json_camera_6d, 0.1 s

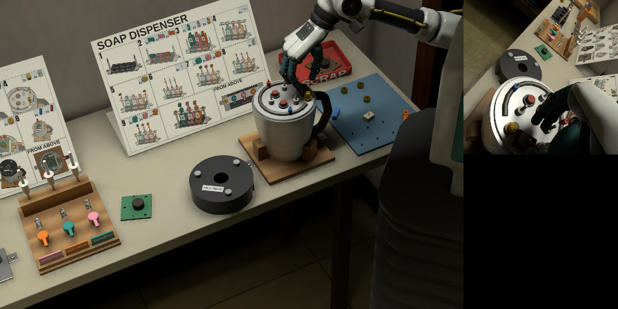R 168 -176 1792, 8 71 70, -91 34 -24, 27, tips 15 26 124, 24 68 125, 6 68 126, -10 40 66, -22 40 59. Base. Camera 2150, -7 -71 -70
{"arm": {"position": [0.168, -0.176, 1.792], "rotation": [0.410, 0.616, -0.672, -0.908, 0.343, -0.240], "gripper": 0.027, "thumb": [0.015, 0.026, 0.124], "index": [0.024, 0.068, 0.125], "middle": [0.006, 0.068, 0.126], "ring": [-0.010, 0.040, 0.066], "little": [-0.022, 0.040, 0.059]}, "base": [0.000, 0.000, 0.000]}

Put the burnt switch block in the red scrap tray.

{"arm": {"position": [0.169, -0.172, 1.797], "rotation": [0.410, 0.616, -0.672, -0.908, 0.343, -0.240], "gripper": 0.028, "thumb": [0.015, 0.025, 0.124], "index": [0.024, 0.068, 0.125], "middle": [0.006, 0.069, 0.125], "ring": [-0.011, 0.040, 0.066], "little": [-0.022, 0.040, 0.059]}, "base": [0.000, 0.000, 0.000]}
